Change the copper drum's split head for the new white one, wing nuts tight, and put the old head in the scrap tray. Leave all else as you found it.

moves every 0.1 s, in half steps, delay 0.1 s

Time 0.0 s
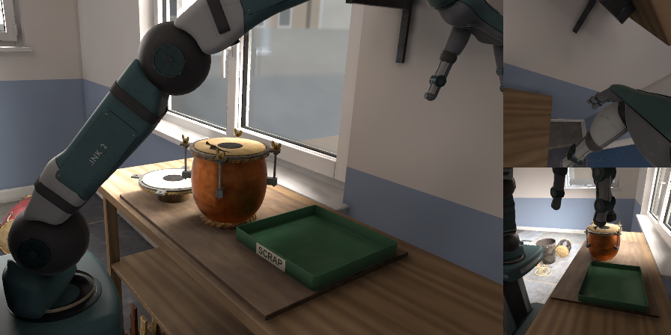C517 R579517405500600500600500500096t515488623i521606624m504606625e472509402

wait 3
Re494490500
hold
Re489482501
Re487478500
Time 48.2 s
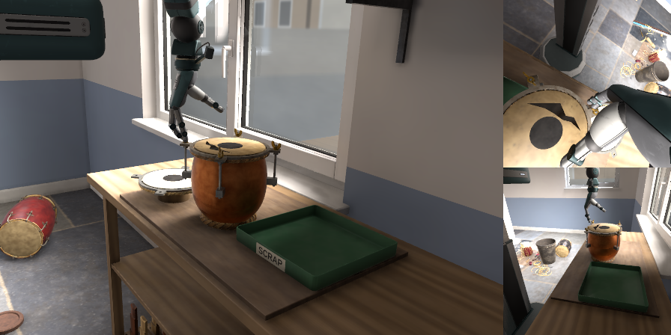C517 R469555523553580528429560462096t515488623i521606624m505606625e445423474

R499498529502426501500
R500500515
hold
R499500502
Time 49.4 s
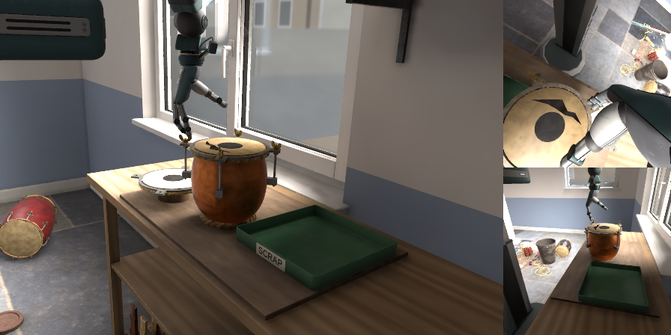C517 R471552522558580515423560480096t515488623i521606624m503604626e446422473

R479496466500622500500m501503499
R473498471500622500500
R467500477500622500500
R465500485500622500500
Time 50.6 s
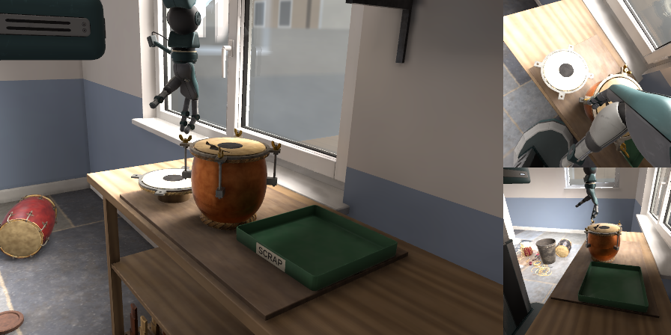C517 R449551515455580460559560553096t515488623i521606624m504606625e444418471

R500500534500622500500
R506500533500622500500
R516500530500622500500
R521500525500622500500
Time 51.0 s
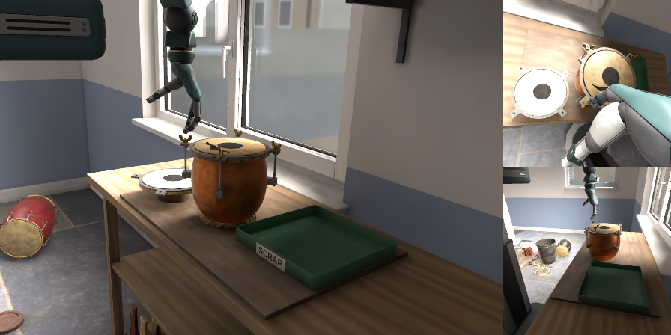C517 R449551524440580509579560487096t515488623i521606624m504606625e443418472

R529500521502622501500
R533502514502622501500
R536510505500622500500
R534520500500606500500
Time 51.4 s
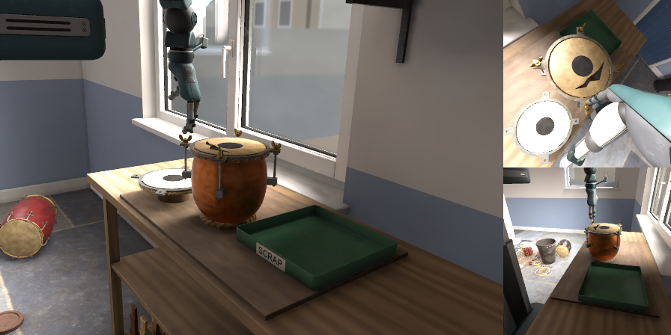C517 R455551531470580552540560431096t515488623i521606624m504606625e443419473

R515522505500524500500
R496518511500434500500
R483508514500388500500
R475502513500378500500
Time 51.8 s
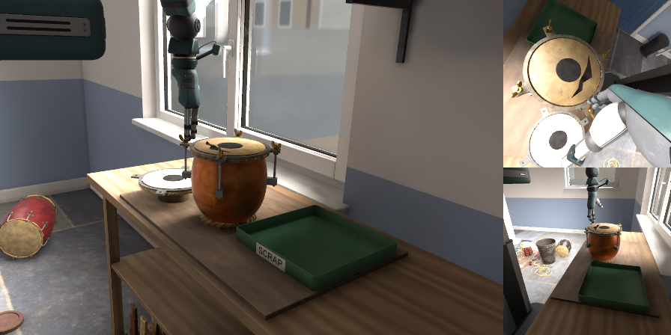C517 R459555532481580557525560424096t515488623i521606624m504606625e444423474

R468498509500378500500
R465500506502378501500m502499501
R464500493502378501500m502497501
R469500480502378501500
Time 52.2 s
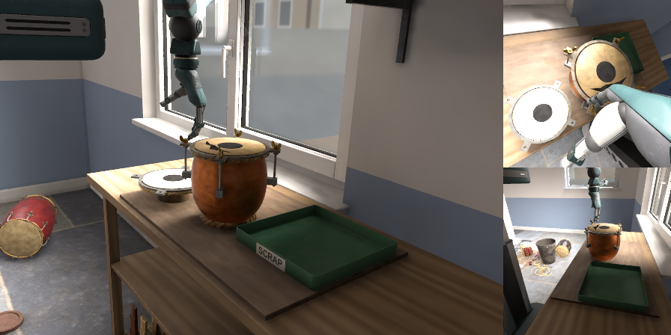C517 R451555532442580515577560480096t515488623i521606624m503610624e443425476

R476500470502378501500m502495502
R481500465502376501500m502494502
R491500462500376500500m502494502
R500500460500378500500m502494501
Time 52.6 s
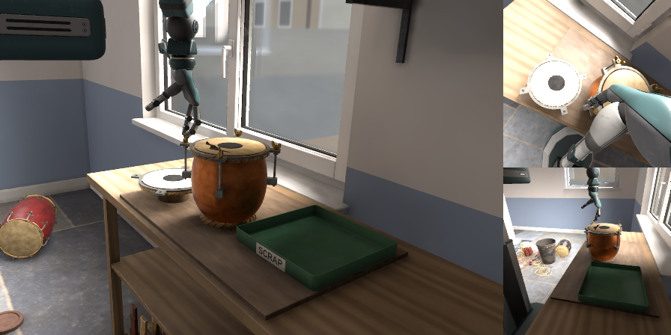C517 R447555523452580464564560548096t515488623i521606624m504609625e442424475

R508498461500380500500m501494501
R516498461500378500500
R526500468500378500500
R534500473498378499500
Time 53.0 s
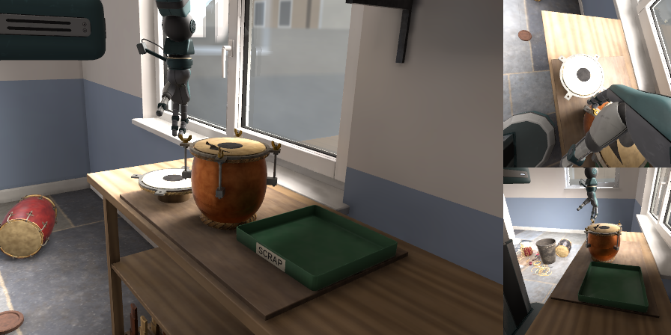C517 R450555516491580441513560579096t515488623i521606624m505607626e442423475

R537500480498378499500
R541500490498378499500
R544498501498378499500m499496500
R543498509500378500500
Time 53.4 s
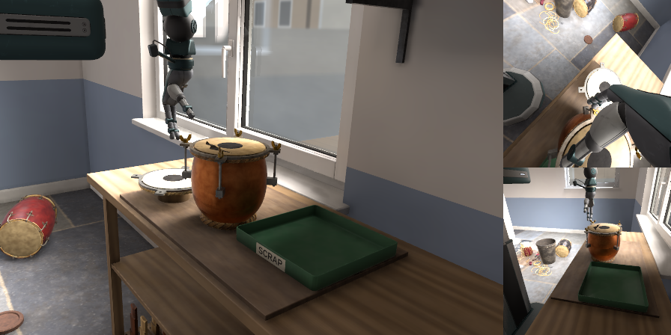C517 R459555512540580455447560560096t515488623i521606624m505606626e443422474

R538500520500378500500
R533500529500380500500
R527500535500380500500
R519500539500380500500m499497500
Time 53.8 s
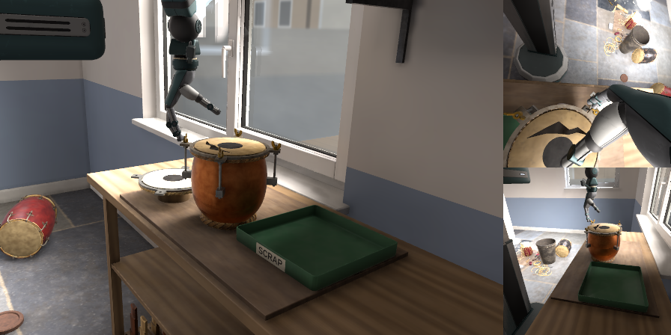C517 R468555518560580503420560496096t515488623i521606624m505606625e445422474

R509500545500378500500
R501498544502386501500
R499498531502428501500m498497501
R500500515502472499500
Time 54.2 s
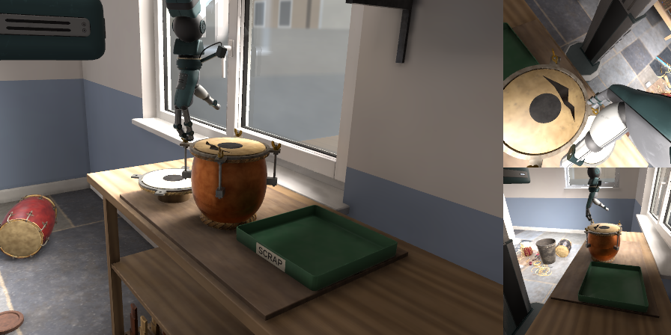C517 R469555528537580547451560437096t515488623i521606624m505606625e446424474

Rm498496501
hold
R500498500500510500500
R506492487500550500500
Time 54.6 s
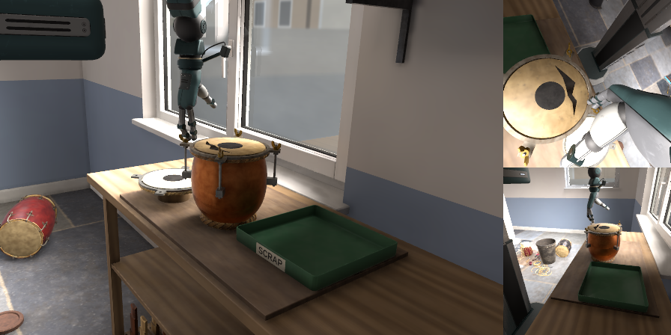C517 R469555529531580552459560431096t515488623i521606624m504606625e446424475

R512486474500596500500
R509482465502620501500m499497501
R503482463502624501500
R495486463500624500500
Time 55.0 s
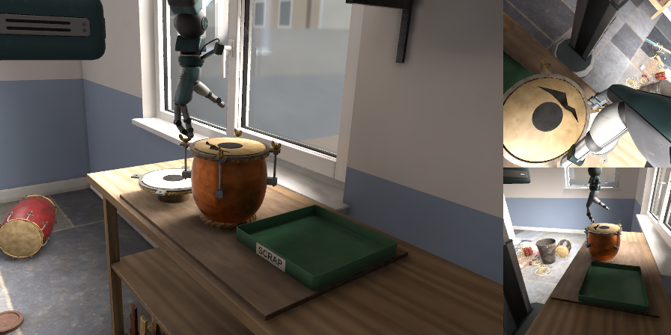C517 R471553524553580528429560463096t515488623i521606624m503605625e446422473

R486490462500622500500m501500500
R479496466500622500500m501502499
R473498471500622500500m501503499
R467500479500622500500
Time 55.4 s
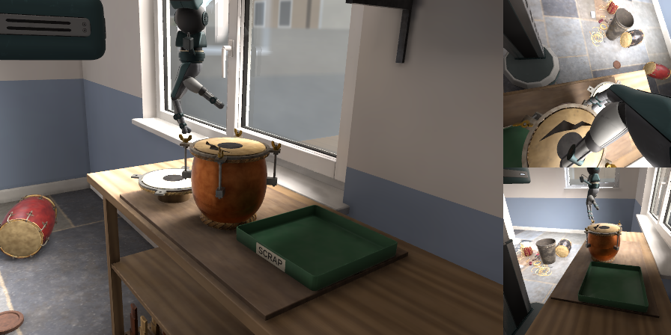C517 R469550514555580476427560533096t515488623i521606624m504604626e446419472

R465500485500624500500
R463500493500622500500
R462500501500622500500
R464500510500622500500
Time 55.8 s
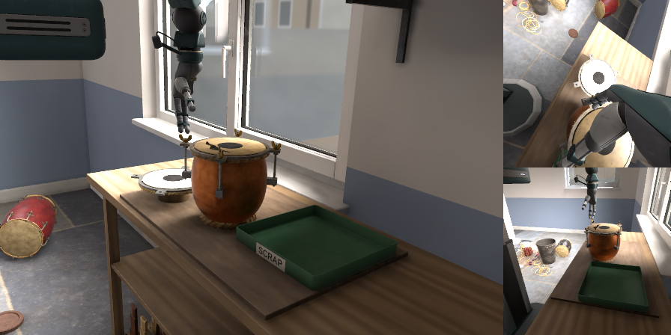C517 R459550510509580441488560579096t515488623i521606624m504606625e445418471

R466500517500620500500
R470500524500622500500
R477500528500622500500
R486500531500622500500
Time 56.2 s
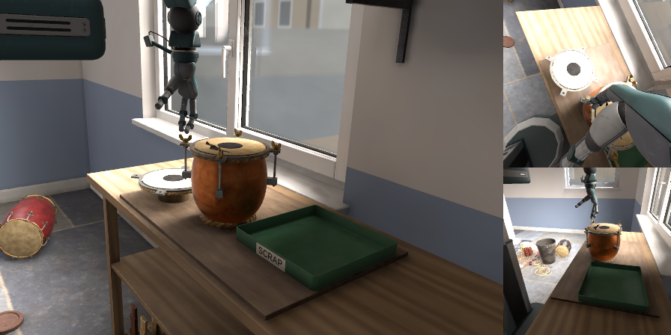C517 R451550513465580451546560565096t515488623i521606624m504606625e444418471

R492500533500622500500
R500500535500622500500
R508500536500622500500
R516500530500622500500
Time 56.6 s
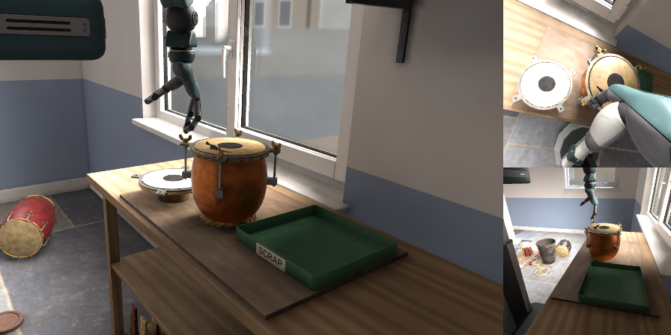C517 R448550522440580496580560505096t515488623i521606624m504606625e443418472

R521500525500622500500
R530500520500622500500
R533502514500622500500
R536510505500622500500
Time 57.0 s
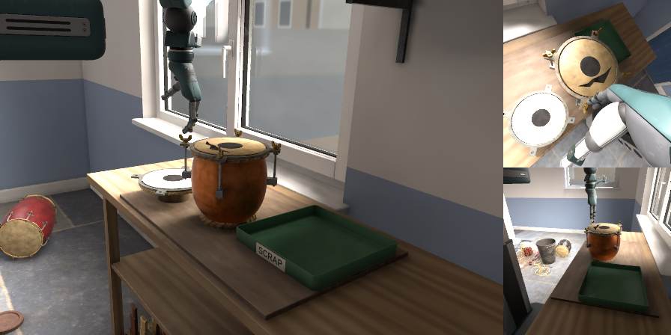C517 R453550530459580544555560442096t515488623i521606624m504606625e442419472

R534520500500606500500
R515522505502524501500
R495516511500434500500
R481508513500388500500
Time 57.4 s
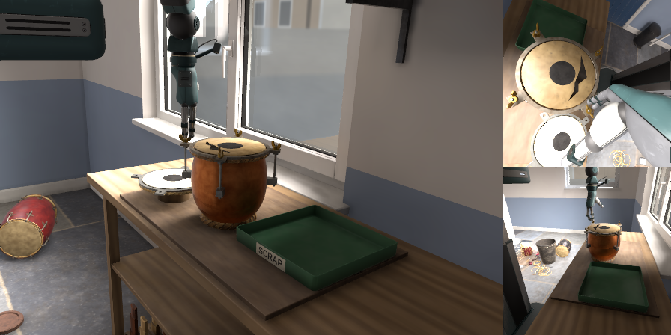C517 R460554531491580560512560421096t515488623i521606624m504606625e444422474

R475502513500378500500
R470500510502378501500
R465500506502378501500
R464500493502378501500m502497501
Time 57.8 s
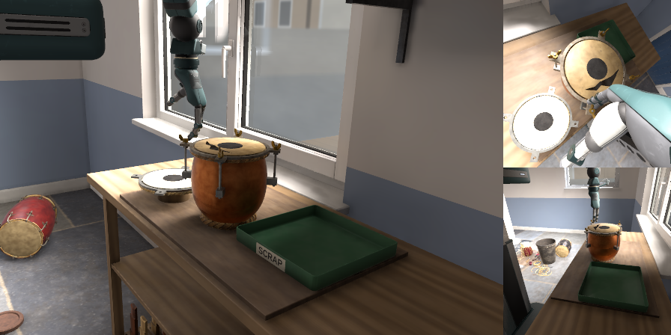C517 R454555532450580533566560455096t515488623i521606624m502609624e444424475

R468500482502378501500m503496501
R475500471502378501500m503495502
R482500463500378500500m503494502
R491500460500378500500
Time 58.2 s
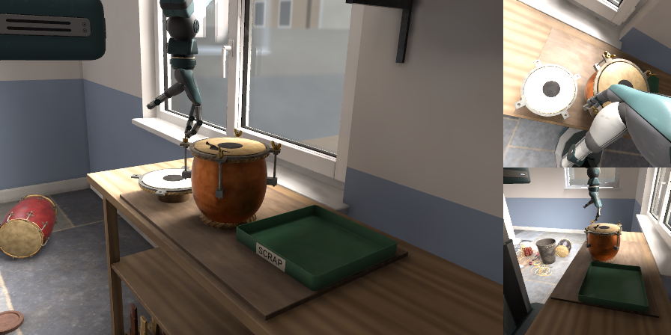C517 R447555527442580482576560524096t515488623i521606624m504609624e443424476

R500500460500378500500m501494501
R508498461500376500500
R516498461500378500500m500495501
R526500468500378500500m500495501
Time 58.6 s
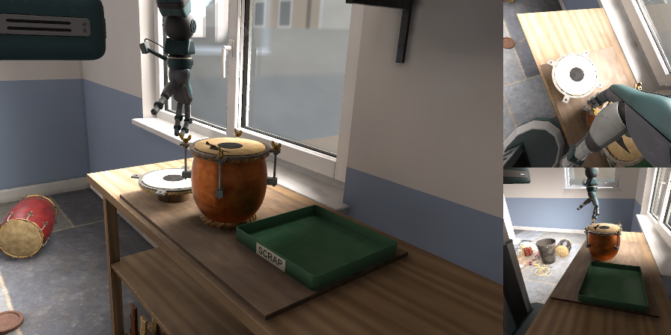C517 R448555518478580444530560574096t515488623i521606624m505607625e442423475

R533500475498378499500
R537500482498378499500
R541500490498380499500m499496500
R544498499500380500500
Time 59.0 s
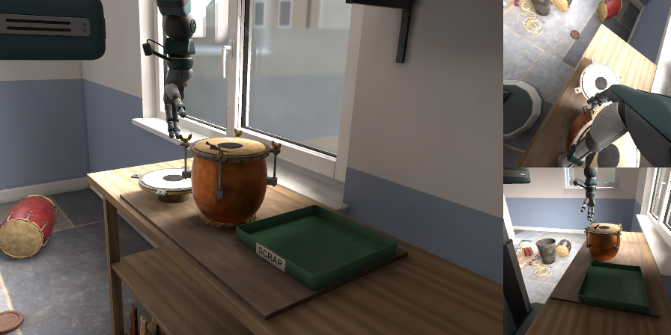C517 R458555512535580451454560565096t515488623i521606624m505606626e443422474

R543498509500378500500
R538498520500378500500
R533500529500378500500
R527500535500378500500m499497501
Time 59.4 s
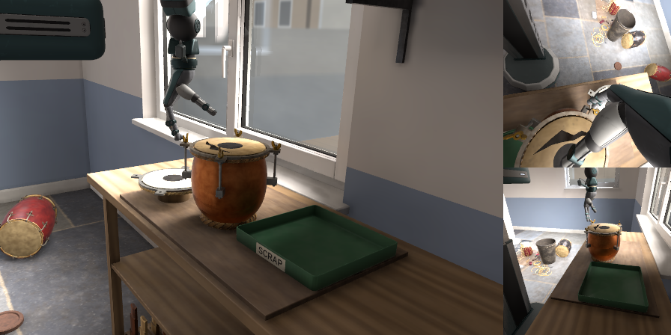C517 R466555516559580489421560515096t515488623i521606624m505606625e444422474

R521500540500378500500
R509500545500378500500
R501500544500386500500m498496501
R497500529502428501500
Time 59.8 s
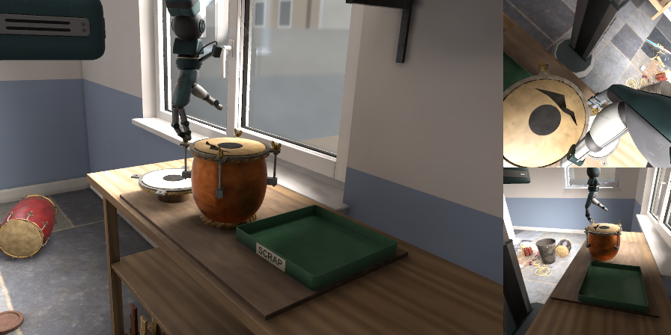C517 R470555525546580539439560448096t515488623i521606624m505606625e445423474

R500500513502474499500
R501500504502496499500
hold
Rm499497500
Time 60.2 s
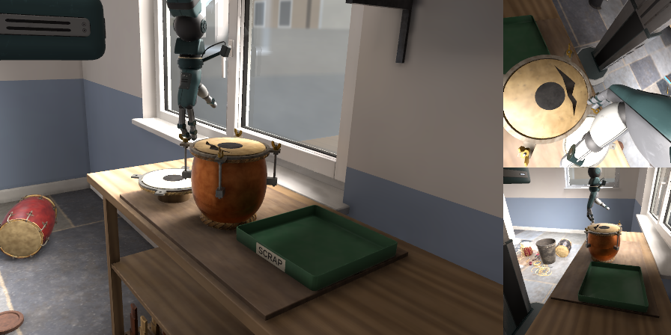C517 R469555529531580552459560431096t515488623i521606624m504606626e446424474

R498498499500510500500
R497492482500550500500
R494486465500594500500
R485482460500616500500m500499500
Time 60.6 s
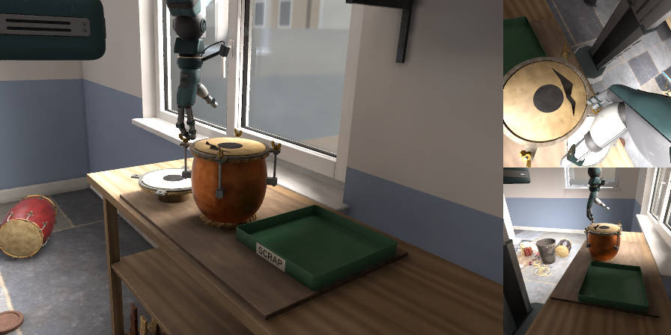C517 R469554528537580547450560437096t515488623i521606624m503605625e445423474

R477484466500620500500m501502500
R474486477500622500500m501503500
R473492485500622500500
R475496494500620500500
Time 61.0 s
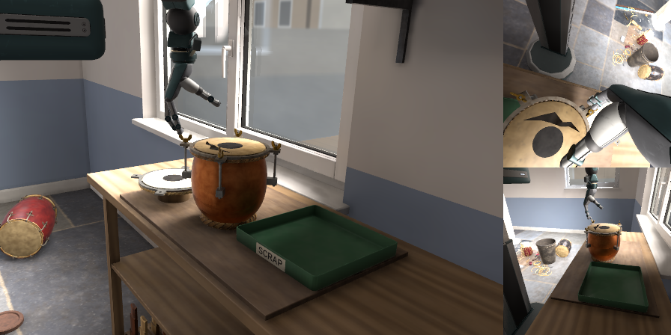C517 R466551519560580502420560497096t515488623i521606624m504605625e443420473

R478500497500620500500
R483500501500620500500
R487500502500620500500
R480500504500620500500
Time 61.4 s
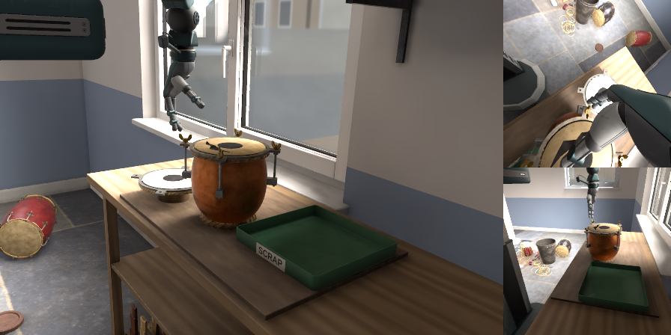C517 R460550517541580456446560559096t515488623i521606624m504606625e443421474

R471502506500618500500
R465510510500620500500
R469520511500604500500
R485522500500528500500
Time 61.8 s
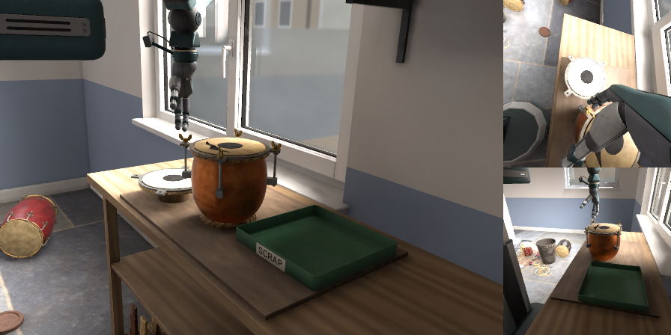C517 R453551517492580440510560579096t515488623i521606624m504606625e443422474

R503518484502444501500
R514508475502400501500
R519502472500390500500
R527500475500390500500
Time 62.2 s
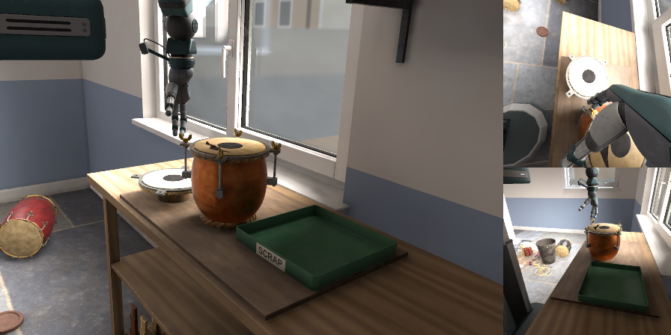C517 R453555515509580441488560579096t515488623i521606624m504608625e442423475

R534500479500390500500
R536500490498390499500m501497500
R537500503498390499500
R536500513498390499500m502496501
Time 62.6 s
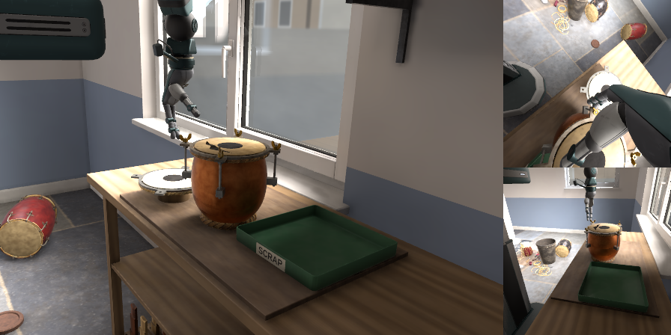C517 R462555513549580465435560547096t515488623i521606624m503609625e444422474

R531500520500390500500
R526498525500390500500m502496501
R522500530500390500500m501495501
R515500534500390500500
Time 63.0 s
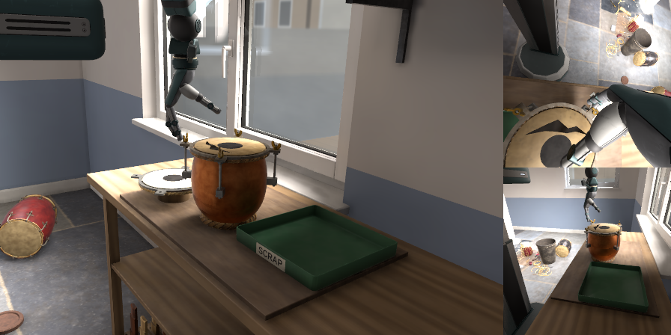C517 R467554518560580505420560494096t515488623i521606624m505608625e444422474

R509498532500402500500
R502492513500464500500m500495501
R499484491500530500500
R495472482500554500500m499495501
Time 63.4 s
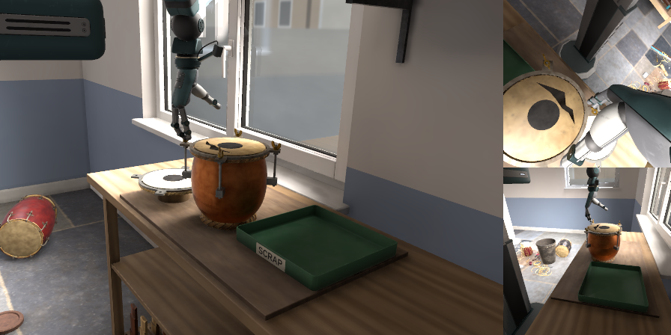C517 R469554525547580537437560450096t515488623i521606624m505607625e445423474

R496464484500550500500
R497476489500530500500m499502500
R499490496m500503499
R500500500500502500500m500503499
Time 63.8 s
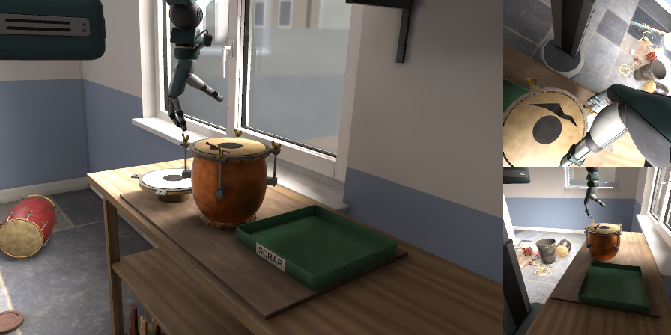C517 R468548521557580520425560473096t515488623i521606624m504604626e444418471

hold
Rm500501500
R502498499500508500500
R515496500500546500500
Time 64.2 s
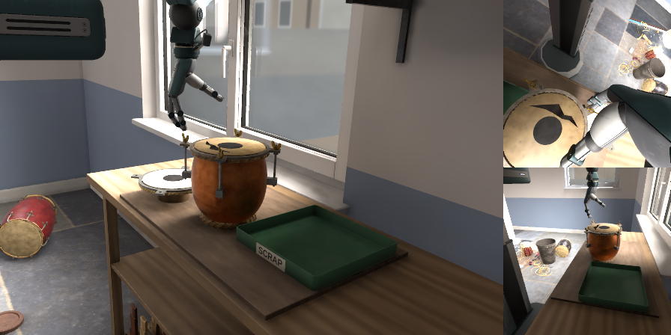C517 R469548521557580520425560474096t515488623i521606624m504606625e444418471

R529492503500588500500
R532492506500610500500
R526492510500614500500
R519494514500616500500
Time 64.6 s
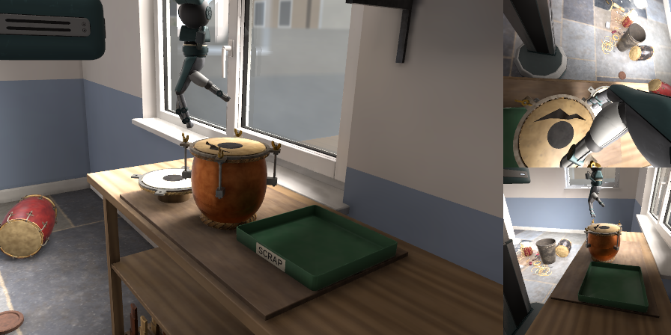C517 R474547520557580482424560524096t515488623i521606624m504606625e448421472

R513494519500614500500
R511496524500614500500
R510498530500614500500
R509500538500612500500
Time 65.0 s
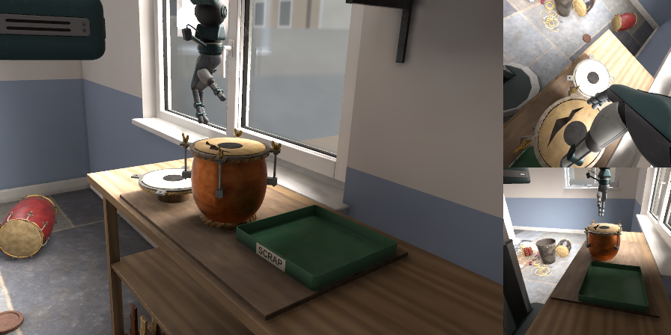C517 R475546523525580445466560572096t515488623i521606624m504606625e452426473

R509502545502610499500
R511506552502610499500
R516506557500612500500
R520508563500612500500
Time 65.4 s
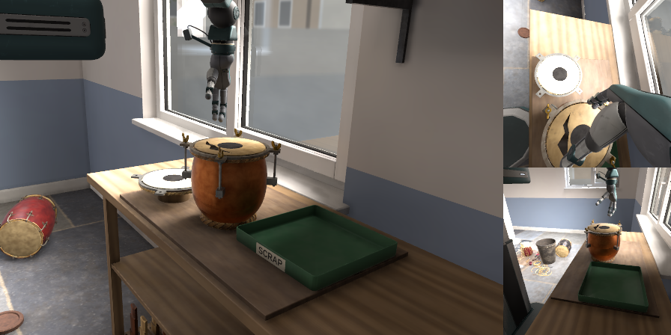C517 R476546533478580444529560574096t515488623i521606624m504606625e455434476

R526510566500610500500
R531512568502610499500
R534512565502604499500
R522506542502566501500
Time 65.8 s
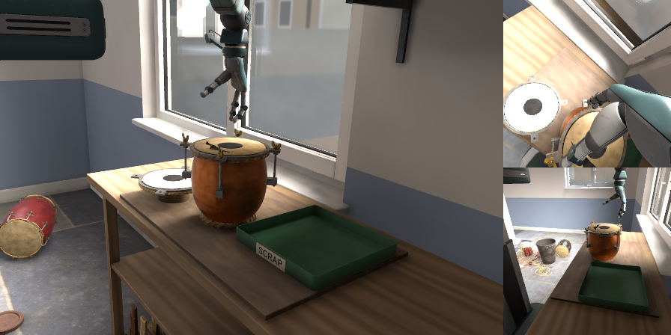C517 R480548549444580477574560531096t515488623i521606624m504606625e458447478

R509502517500526500500
hold
R499500498
R499502498
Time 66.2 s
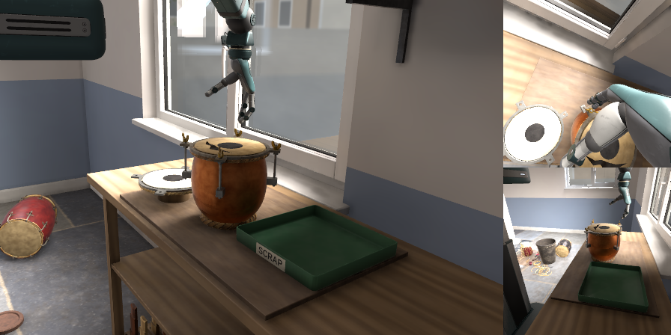C517 R482549553441580488578560515096t515488623i521606624m504606625e458450479

R501518498
R500532500
R500532500
R499522498500492500500
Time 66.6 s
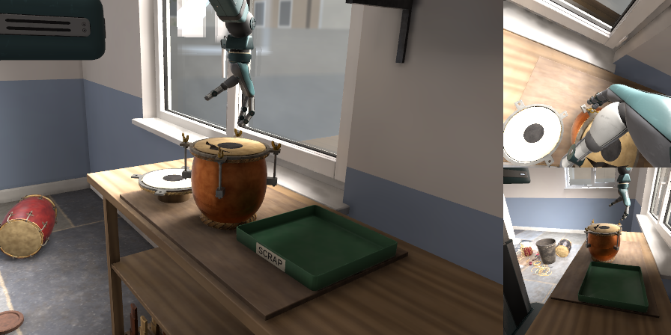C517 R482553553441580488578560515096t515488623i521606624m504606625e458454479

R493512488500452500500
R488502478502410501500
R487498469502388501500
R493498462500384500500
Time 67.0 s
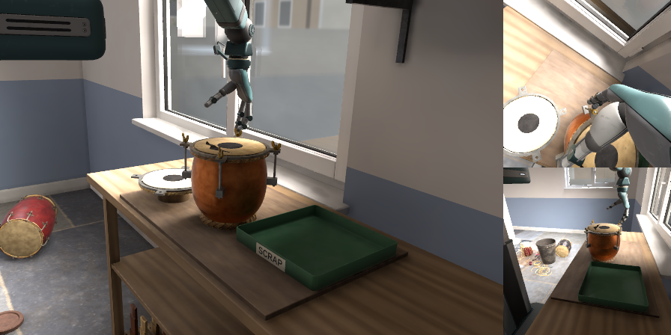C517 R481555550448580470569560540096t515488623i521606624m504606625e458454480

R502500459500384500500
R509500457500384500500m501497501
R520500462498384499500m501496501
R532500470498382499500
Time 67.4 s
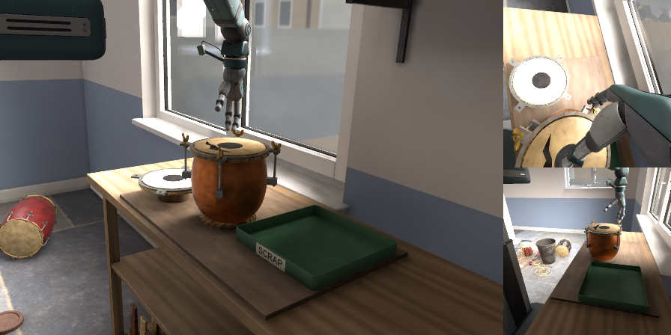C517 R483555541488580442516559579096t515488623i521606624m504609625e457449479

R539500481498384499500m501495501
R541500490498384499500m501495501
R542500500498384499500m500495501
R541500509498382499500m500495501
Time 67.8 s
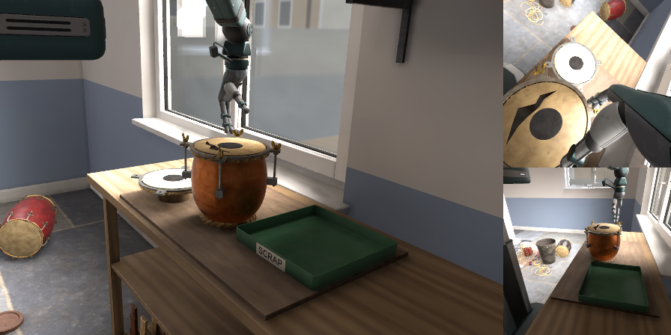C517 R493555537541580457445560559096t515488623i521606624m505608625e459448478

R539498516500384500500m500495501
R535498523500384500500
R530498532500384500500m499495501
R522500538500382500500
